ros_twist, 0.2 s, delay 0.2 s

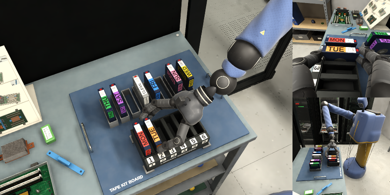R 643 439 101, 20 82 -53, 97 -23 1, 96, tips 0 -62 176, 15 57 178, -15 57 178. Base. Camera 322 666 900, 46 -30 -84, -60 -80 -4

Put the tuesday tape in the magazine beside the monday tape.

twist: {linear: {x: 0.000, y: 0.000, z: 0.012}, angular: {x: 0.00, y: 0.00, z: 0.00}}
gripper: {position: 0.107}
thumb: {thumb_x: 0.000, thumb_y: -0.026, thumb_z: -0.001}
index: {index_x: 0.000, index_y: 0.025, index_z: 0.001}
middle: {middle_x: 0.000, middle_y: 0.025, middle_z: 0.001}
cmd_vel: {linear: {x: 0.000, y: 0.000}, angular: {z: 0.00}}
